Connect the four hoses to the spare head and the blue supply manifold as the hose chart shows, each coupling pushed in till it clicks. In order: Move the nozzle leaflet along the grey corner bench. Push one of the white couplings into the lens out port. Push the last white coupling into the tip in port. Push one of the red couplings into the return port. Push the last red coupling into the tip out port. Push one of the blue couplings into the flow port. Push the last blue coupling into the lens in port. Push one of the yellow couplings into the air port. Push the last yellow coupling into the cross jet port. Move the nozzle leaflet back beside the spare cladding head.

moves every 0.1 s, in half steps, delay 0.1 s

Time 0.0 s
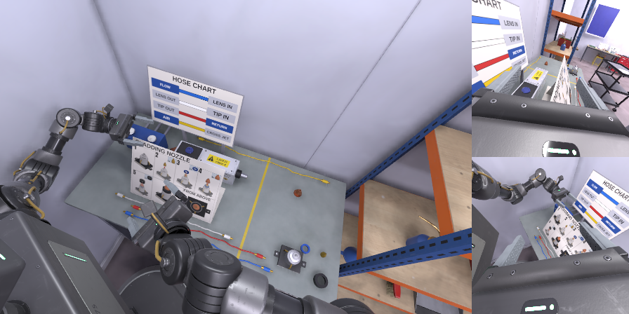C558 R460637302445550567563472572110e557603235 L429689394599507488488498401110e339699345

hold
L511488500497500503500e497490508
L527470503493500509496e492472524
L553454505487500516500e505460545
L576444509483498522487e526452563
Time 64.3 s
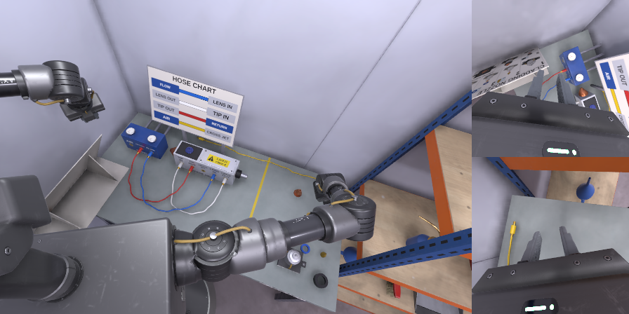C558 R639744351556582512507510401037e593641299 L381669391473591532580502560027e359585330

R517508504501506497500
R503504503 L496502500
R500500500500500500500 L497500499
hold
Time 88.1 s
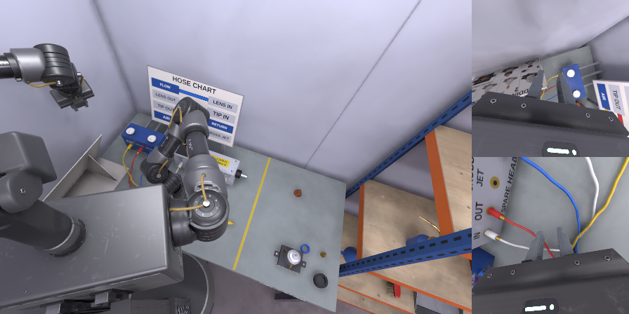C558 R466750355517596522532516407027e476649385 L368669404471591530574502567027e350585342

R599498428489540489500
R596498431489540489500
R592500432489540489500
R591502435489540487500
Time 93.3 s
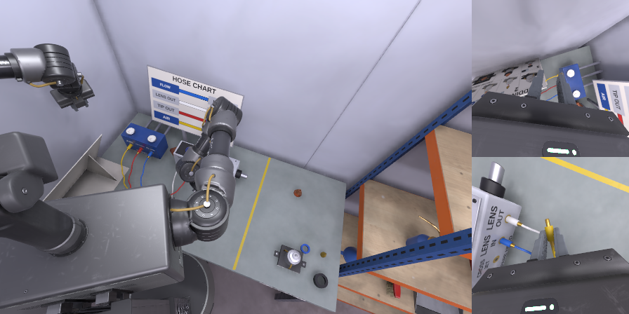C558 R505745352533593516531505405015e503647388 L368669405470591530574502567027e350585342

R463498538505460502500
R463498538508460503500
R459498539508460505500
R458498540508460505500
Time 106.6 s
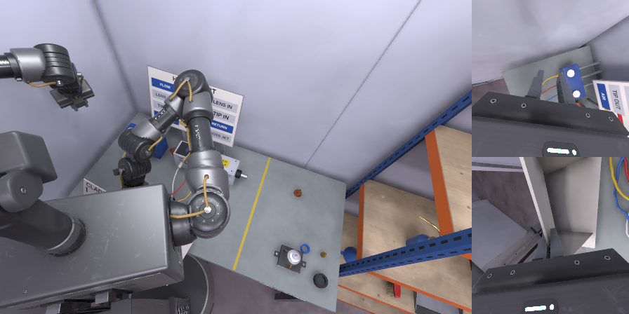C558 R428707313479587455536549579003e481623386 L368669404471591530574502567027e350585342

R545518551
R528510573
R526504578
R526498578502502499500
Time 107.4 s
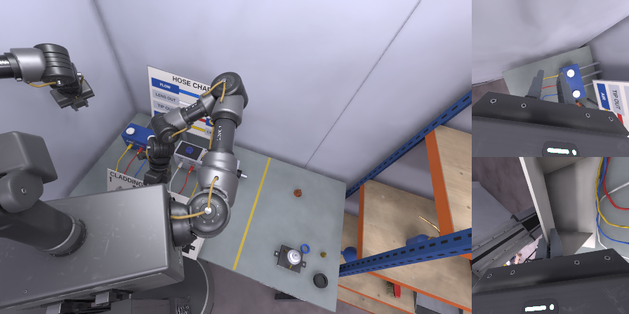C558 R444710335484586451527551581003e509622387 L368669404470591530574502567027e350585342

R527498582507504497500
R526498584509504496500
R526498584
R528498584
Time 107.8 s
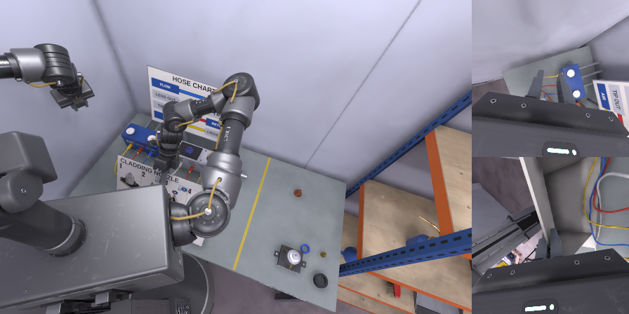C558 R449710350483585451528552581003e517621385 L368669404470591530574502567027e350585342

R527496582511502496500
R524496572e502478495
R519496561e500476496
R514494548
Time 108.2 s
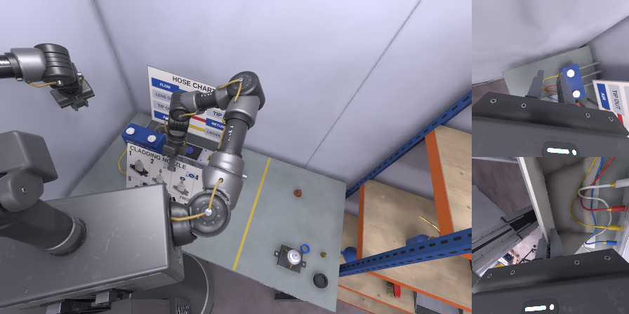C558 R454710364484587453529550582003e520618384 L368669405470591530574502567027e350585342

R510494532
R501498508504500499500
R495506487502500499540
R494504483500500500540
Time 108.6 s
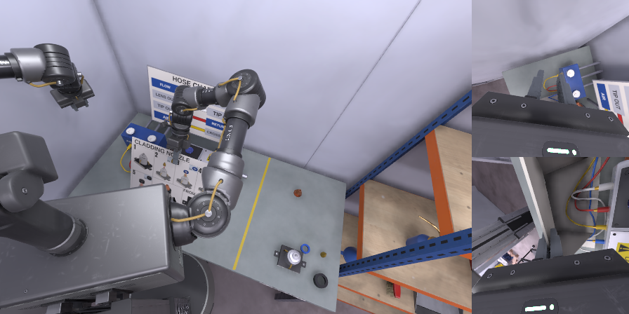C558 R457710372484587453529549582003e520617384 L368669405470591530574502567027e350585342

R496500491500500500540
R499498496502500499540
R499500498502500499533
hold
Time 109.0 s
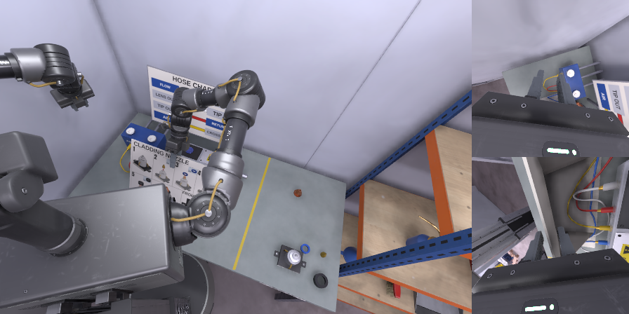C558 R456710370484587453529550582030e520618384 L368669405470591530574502567027e350585342

hold
hold
hold
hold
R504480509
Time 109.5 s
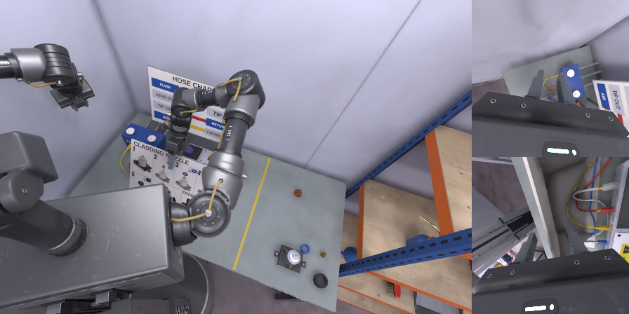C558 R456710370484587454529549582056e520617384 L368669405470591530574502567027e350585342

R508458521
R514432535
R517418543
R517408549504500499500
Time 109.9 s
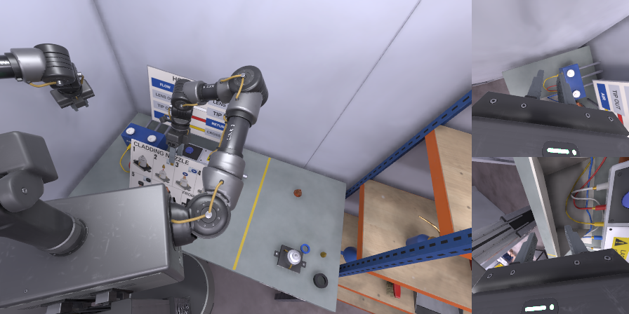C558 R458701375484587454529549582056e521613383 L368669405470591530574502567027e350585342

R515410546507500497500
R511414534509500496500
R508422521511500496500e494436474
R504438509509500496500
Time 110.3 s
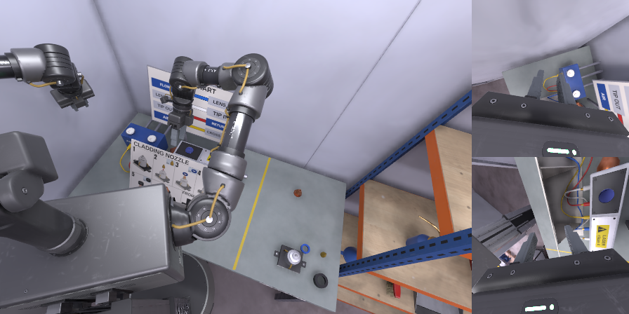C558 R460683383485590458530544585056e522600378 L368669405470591530574502567027e350585342

R501452504507500497500
R500474500
hold
hold
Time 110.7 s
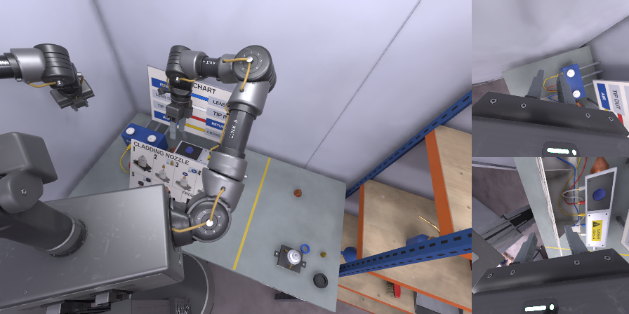C558 R461675384486592462531540586056e522592375 L368669404470591530574502567027e350585342

hold
hold
hold
hold
hold
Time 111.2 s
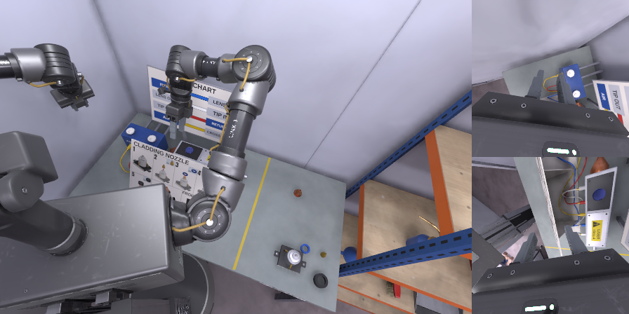C558 R461675384486592462531540586056e522592375 L368669405470591530574502567027e350585342

hold
hold
hold
hold
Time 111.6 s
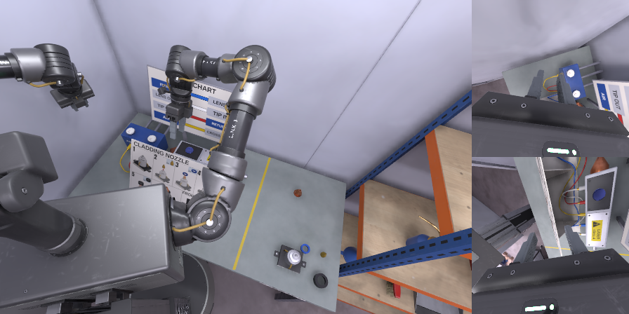C558 R461675384486592462531540586056e522592375 L368669405470591530574502567027e350585342

hold
hold
hold
hold
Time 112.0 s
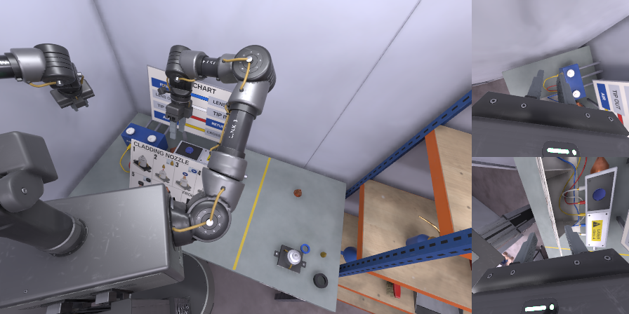C558 R461675384486592462531540586056e522592375 L368669405470591530574502567027e350585342

done
